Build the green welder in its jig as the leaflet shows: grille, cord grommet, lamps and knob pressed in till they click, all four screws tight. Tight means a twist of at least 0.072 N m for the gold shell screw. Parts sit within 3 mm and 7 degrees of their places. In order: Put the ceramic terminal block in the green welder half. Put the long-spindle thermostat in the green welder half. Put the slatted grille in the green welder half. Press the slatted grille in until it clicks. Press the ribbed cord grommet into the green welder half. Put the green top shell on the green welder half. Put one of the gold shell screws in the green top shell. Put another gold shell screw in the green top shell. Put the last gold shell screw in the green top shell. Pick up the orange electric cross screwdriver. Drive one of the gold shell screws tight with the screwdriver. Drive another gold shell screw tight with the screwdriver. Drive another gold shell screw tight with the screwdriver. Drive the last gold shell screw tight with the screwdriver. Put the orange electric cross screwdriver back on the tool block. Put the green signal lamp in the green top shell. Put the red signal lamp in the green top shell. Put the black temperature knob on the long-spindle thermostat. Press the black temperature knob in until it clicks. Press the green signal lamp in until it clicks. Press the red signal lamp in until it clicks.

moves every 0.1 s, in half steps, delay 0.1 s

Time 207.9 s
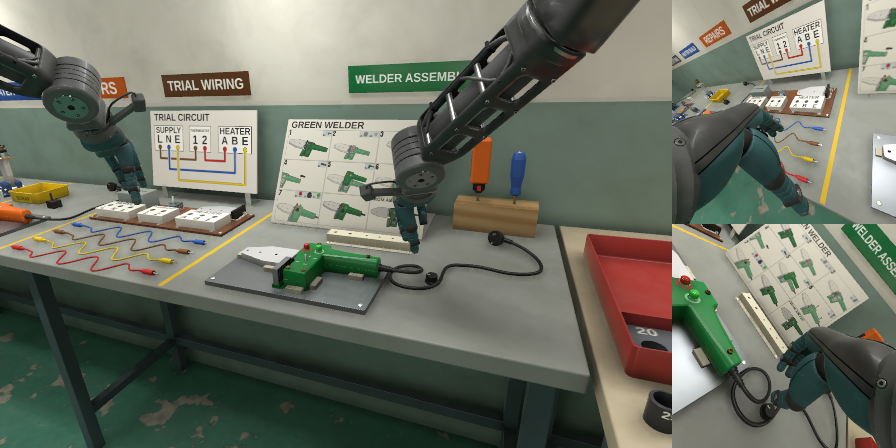C521 R533578427518598510501490599029t515525624i524569625m506568625r490540566e565469348 L402551439514599506537501407096t515512623i521394624m504394625r487393622e353451359

R529522498491538505500e505520517
R525522498491538505500e503520519
R521522497493536503500e494520515
R516522498495532503500e492520515
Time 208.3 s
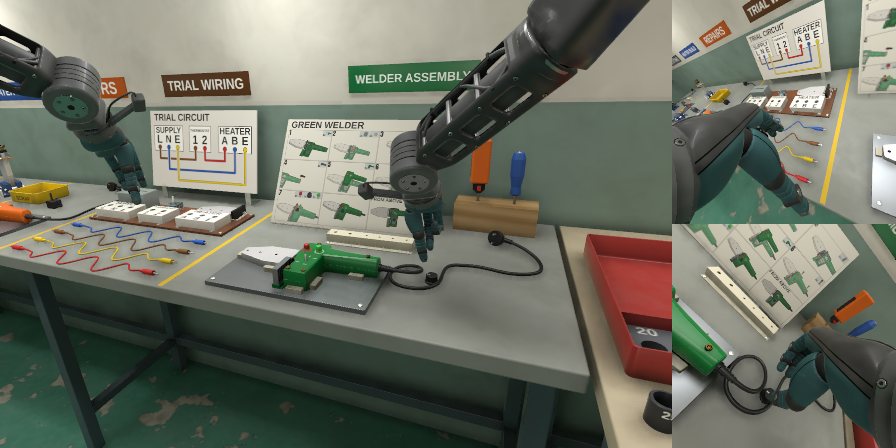C521 R538582426516599500526496596029t515525624i524569625m506568625r490540566e567473352 L402551439514599506537501407096t515512623i521394624m504394625r487393622e353451359

R510520500495524503500e496516514
R506514501496516501500e500514512
Re501508506
hold
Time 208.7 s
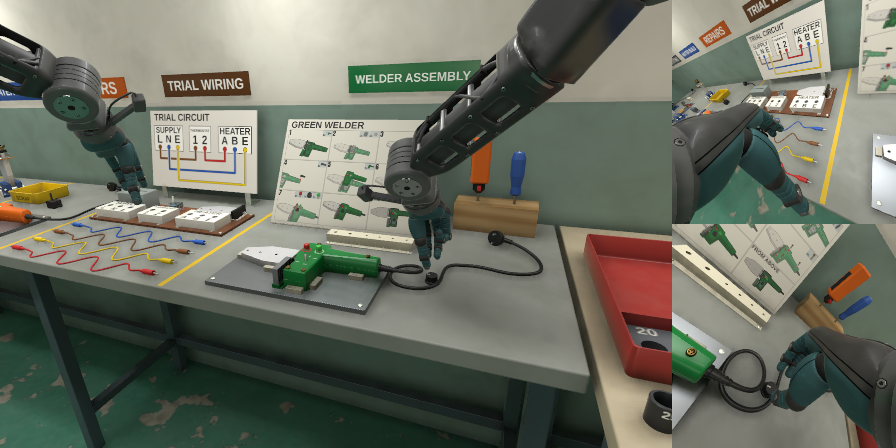C521 R541587426513599494544499590029t515525624i524569625m506568625r490540566e566476355 L402552439514599506537501407096t515512623i521394624m504394625r487393622e353451359

R500500500500500500500
hold
R500502500
R502514500500502500500
R504528501500504500500
R504534499
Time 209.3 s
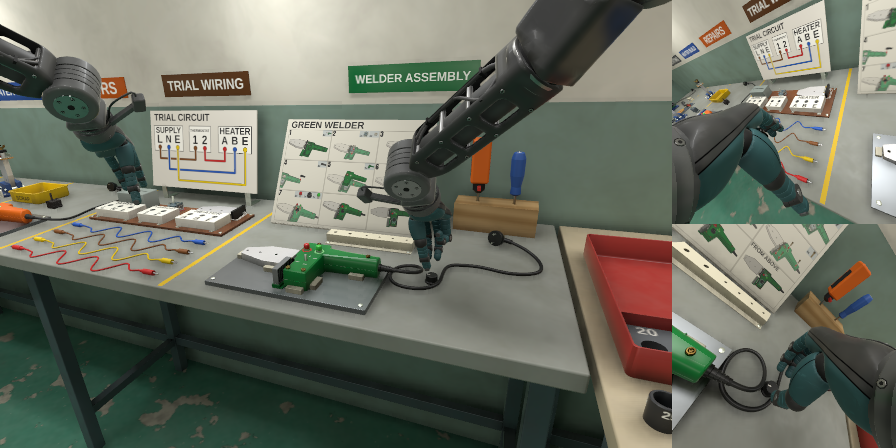C521 R541588426513599494545500589029t515525624i524569625m506568625r490540566e566477356 L402551438514599506537501407096t515512623i521394624m504394625r487393622e353451359

R504532499
R502524498
R502516500
hold
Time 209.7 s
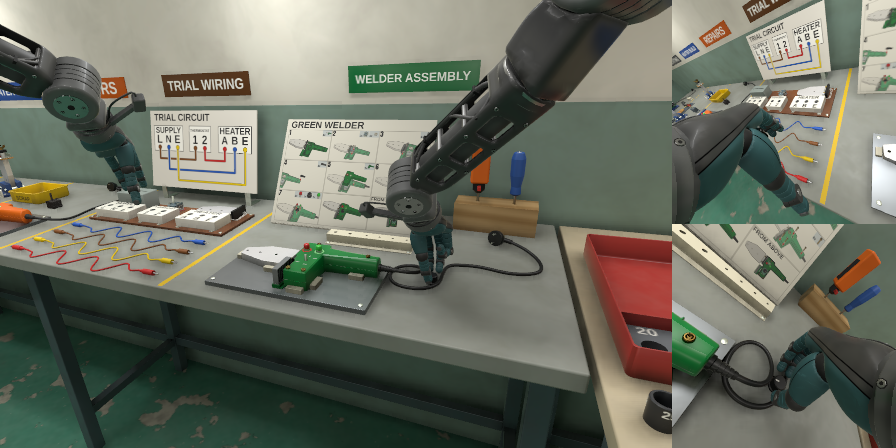C521 R542594426513599494546499589029t515525624i524569625m506568625r490540566e564481358 L402551439514599506537501407096t515512623i521394624m504394625r487393622e353451359

hold
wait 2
Rt500506500i500497500m500495500
hold
Rt500506500i500497501m500495500
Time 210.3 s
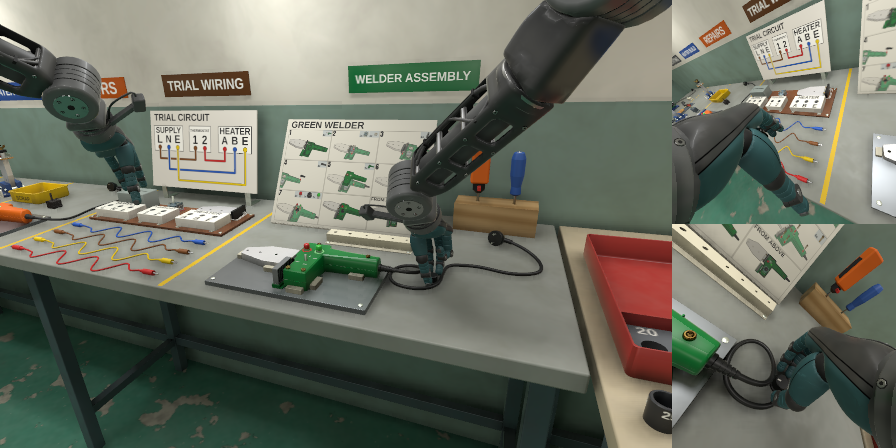C521 R542595426513599494546500589028t515525625i524568625m506567625r490540566e564481358 L402551439514599506537501407096t515512623i521394624m504394625r487393622e353451359

Rt500507499i500497500m500495500
Rt500507499i500496500m500495500
Rt500501500i500495500m500495500
Ri500496500m501500500
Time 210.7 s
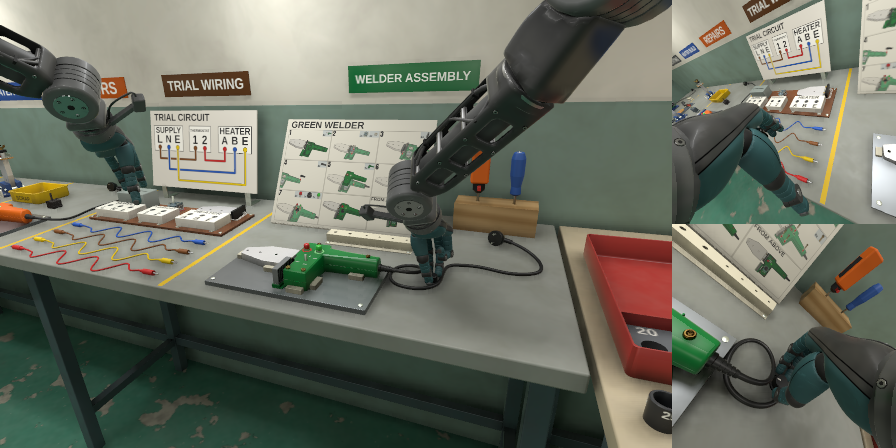C521 R542595426513599493546500589018t515530625i524565625m506562626r490540566e564481358 L402551439514599506537501407096t515512623i521394624m504394625r487393622e353451359

Ri500495500
Rt500503499i500499500m500498499
Rt501508498i500498499m500495498r500500499
Rt501511497i499497499m499494498r500500497
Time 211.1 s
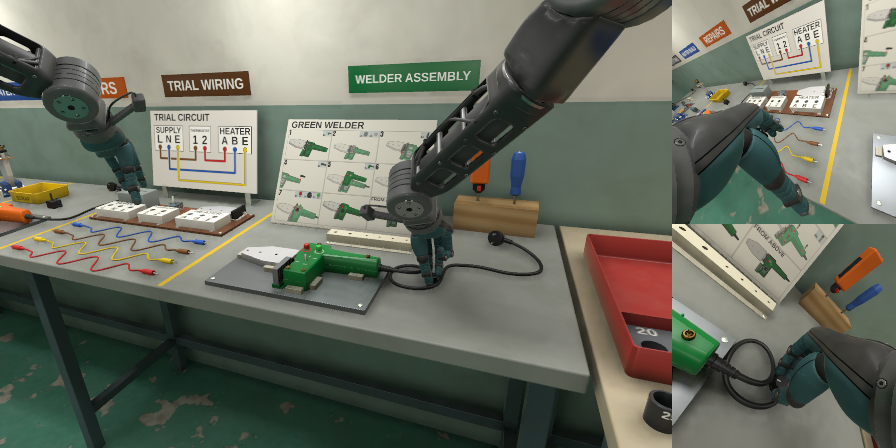C521 R542595426513599494546499589017t515528625i524560626m507561626r490540566e564481358 L402551439514599506537501407096t515512623i521394624m504394625r487393622e353451359

hold
R500498500i499496499r500500497
R500482500500498500500r500500497
R498466500500494500500r500500497
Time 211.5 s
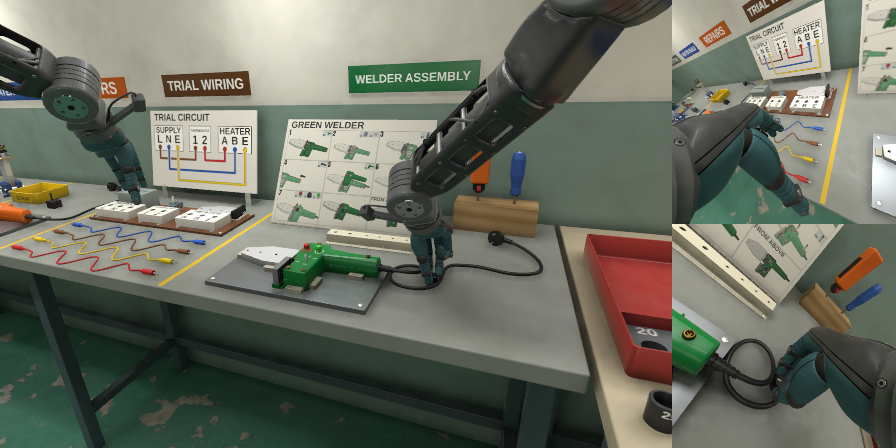C521 R542595426513599494546500589015t515530624i524561626m506560626r490540563e564481358 L402551439514599506537501407096t515512623i521394624m504394625r487393622e353451359

R496464499500484500500
R492470501500474500500r500501497
R488474502500466500500
R482476501500462500500e549482511
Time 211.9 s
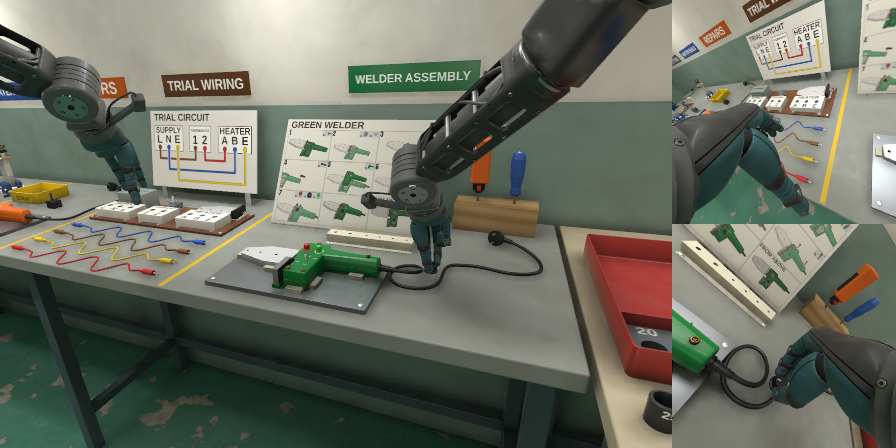C521 R541588426514599495536500593015t515530624i524561626m506560626r490541560e569477356 L402551439514599506537501407096t515512623i521394624m504394625r487393622e353451359

R478478501500460500500r500501498
R475480502500460502500
R473480502500460502500
R476482500500460500500
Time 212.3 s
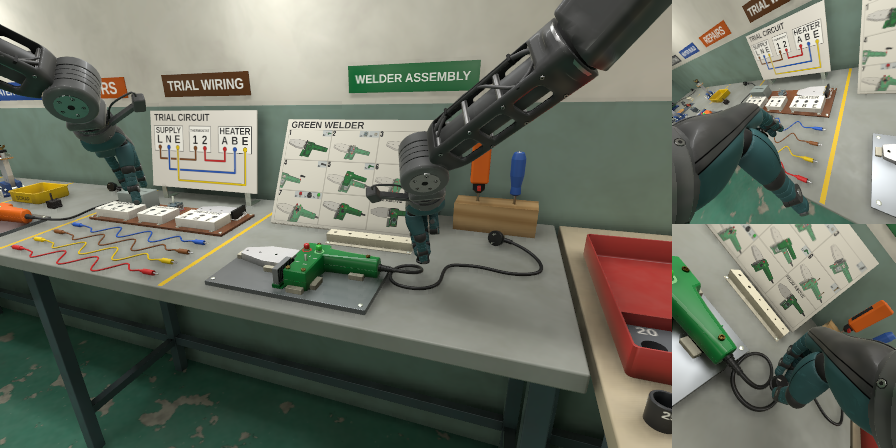C521 R536584426514599499508500600015t515530624i524561626m506560626r490542557e578473359 L402551438514599506537501407096t515512623i521394624m504394625r487393622e353451359

R474484500500462500500
R471484502500462500500
R471484502500462502500
R471486502500460502500
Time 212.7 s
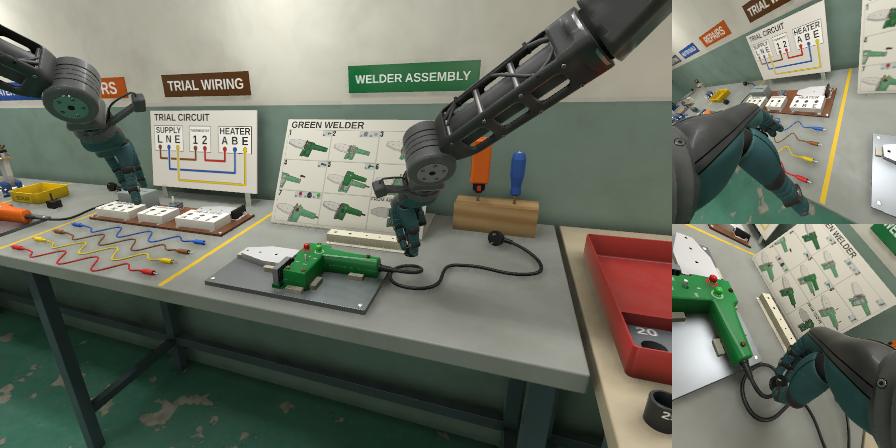C521 R531580427514599503479500598015t515530624i524561626m506560626r490542557e586472363 L402551439514599506537501407096t515512623i521394624m504394625r487393622e353451359

R472488500500460500500
R471488502500460500500
R469488501500462502500e535504546
R471488502500462502500e533506551
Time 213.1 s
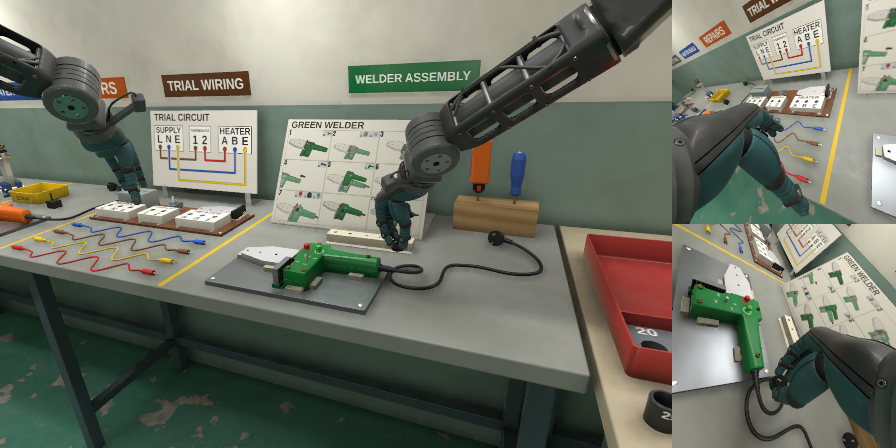C521 R524577427513599507452500588015t515530624i524561626m506560626r490542557e593471370 L402551438514599506537501407096t515512623i521394624m504394625r487393622e353451359

R472490500500462500500e530506553
R470490499500460500500e526506555
R469492501500460500500
R471492502500460500500
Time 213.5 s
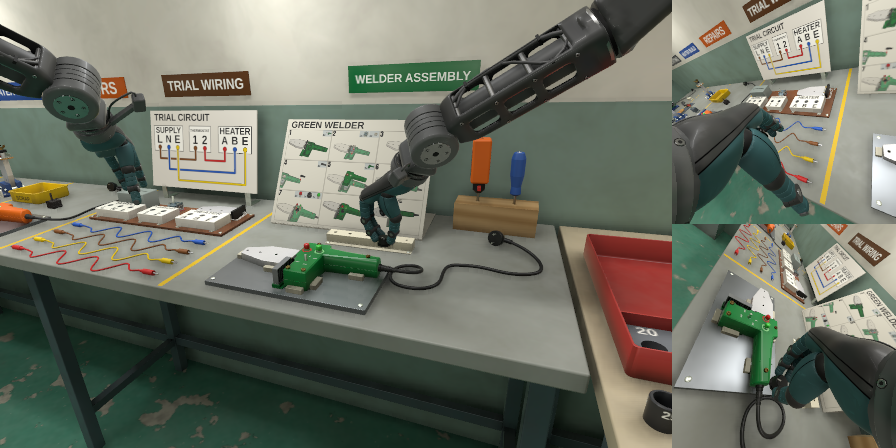C521 R519575427511599510432500573015t515530624i524561626m506560626r490542557e599473381 L402551439514599506537501407096t515512623i521394624m504394625r487393622e353451359

R471492502500462500500
R469492501498462502500
R469492501498460502500
R469492501500460500500t500510498i499495498m500494498r500501499
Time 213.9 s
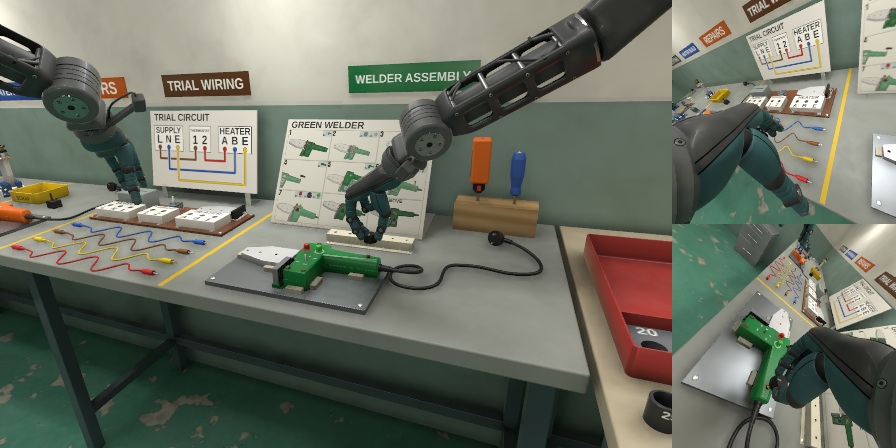C521 R511573428507599513412500547015t515530624i524561626m506560626r490542557e603475394 L402551438513599506537501407096t515512623i521394624m504394625r487393622e353451359

R472494500500462500500t500511498i499494498
R470494499498460500500t500512497m500493497
R471494502498460500500t500513496
R471494504500460500500
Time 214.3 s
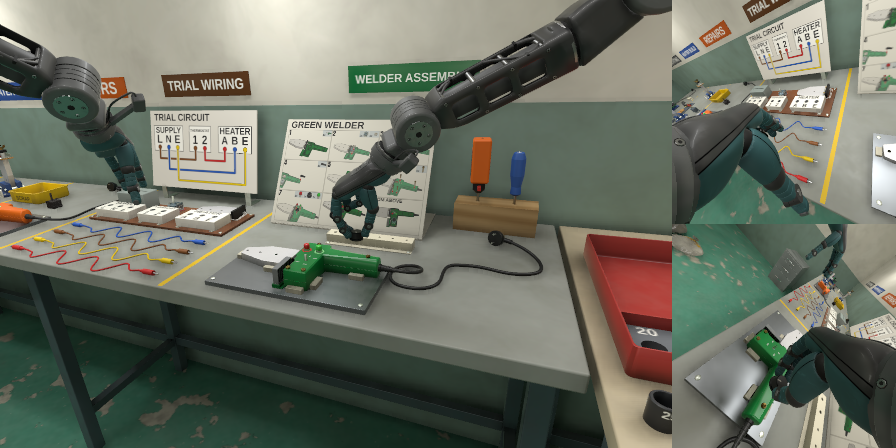C521 R505572428503599514402500519015t515530625i524560625m506560626r490543556e604477409 L402551438513599506537501407096t515512623i521394624m504394625r487393622e353451359

R472496500500460500500
R469498501500462502500
R469498503498462502500
R469498501498460500500
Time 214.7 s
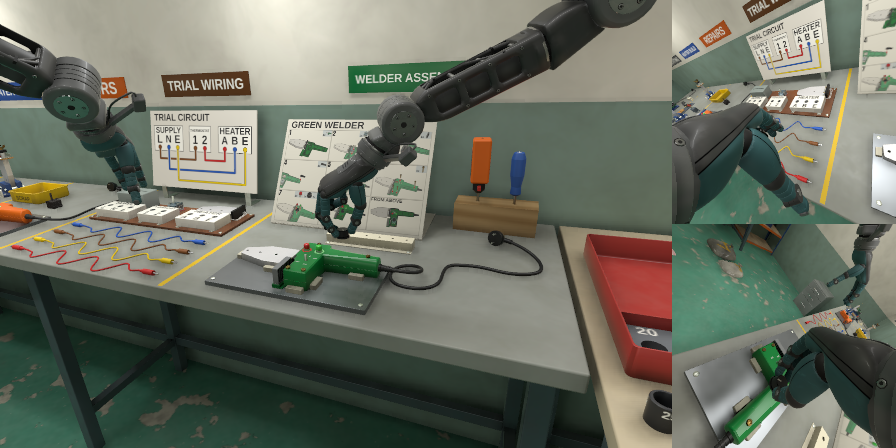C521 R499571428499599515400500491015t515530624i524560625m506560626r490543556e601478424 L402551439513599506537501407096t515512623i521394624m504394625r487393622e353451359

R469500503500460500500
R469500501500460500500
R471502502498460500500
R471502502498462500500
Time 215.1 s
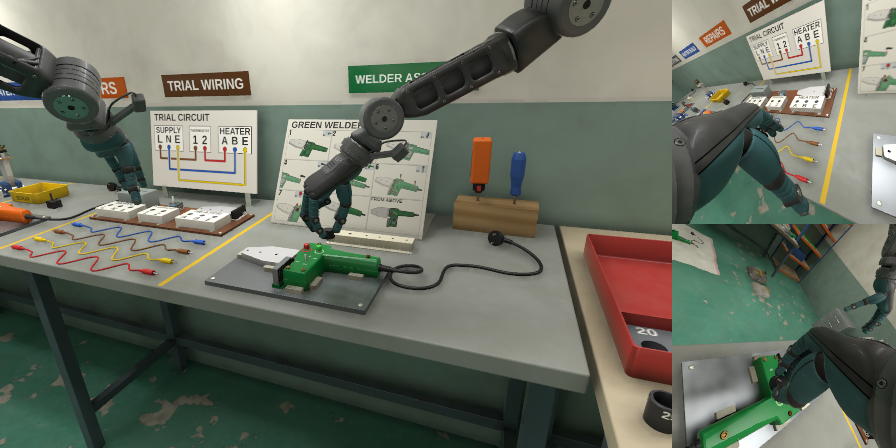C521 R492571429494599514407500462015t515530624i524560625m506560626r490543556e594479442 L402551438513599506537501407096t515512623i521394624m504394625r487393622e353451359

R471506504500462500500e436488585
R471508502500460500500e429484584
R475512504500460498500
R477516503498462498500
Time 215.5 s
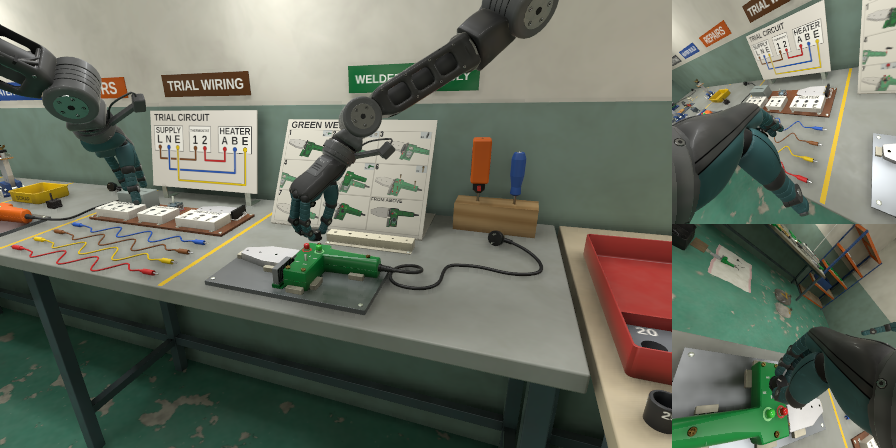C521 R485572429491599512422500437015t515530624i524560625m506560626r490543556e581477459 L402551439513599506537501407096t515512623i521394624m504394625r487393622e353451359

R482518501498464500500
R487520504500468500500e438488537
R494524501500476500500e462504510
R496524499498486500500e480512497
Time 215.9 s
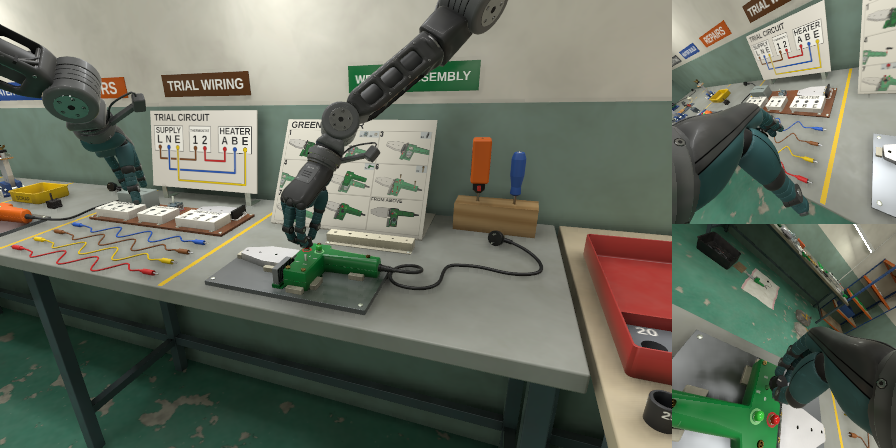C521 R481576430488599509441501419015t515530624i524560625m506560626r490543556e565473471 L402551439513599506537501407096t515512623i521394624m504394625r487393622e353451359

R498514500
R500504500500498500500
hold
hold
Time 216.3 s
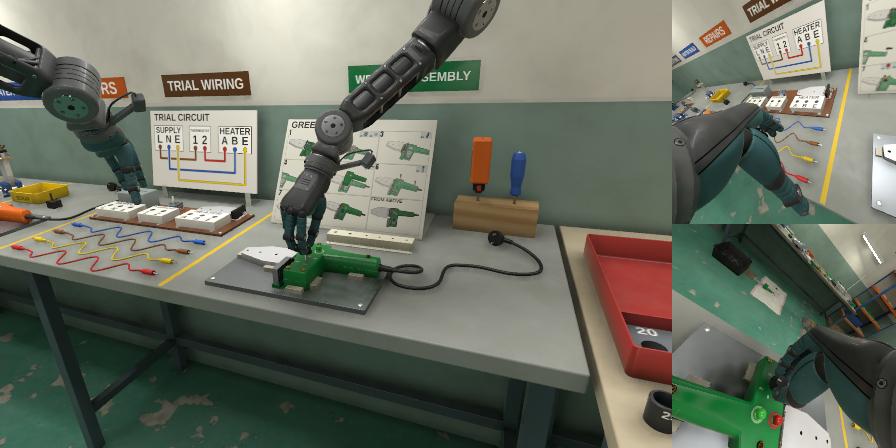C521 R481579430488599508447500415015t515530624i524560625m506560626r490543556e563475471 L402551439513599506537501407096t515512623i521394624m504394625r487393622e353451359

R500500498502498502500
R500502498503496505500
R501504496503496507500
R500502498503496507500
